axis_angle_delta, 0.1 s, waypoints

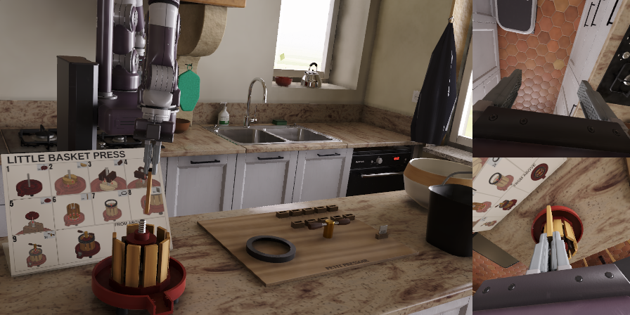R -75 -496 268, -9 -12 -99, 90 -44 -3, 8. L 189 415 355, 0 0 -100, 0 100 0, 94. Base. Camera -498 -1582 623, 51 82 -26, 86 -50 10

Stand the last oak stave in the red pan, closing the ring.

right position: -7.4 -2.4 -1.7; rotation: -0.15 0.06 -0.99 13.9; gripper: 0.0
base: 0.0 0.0 0.0
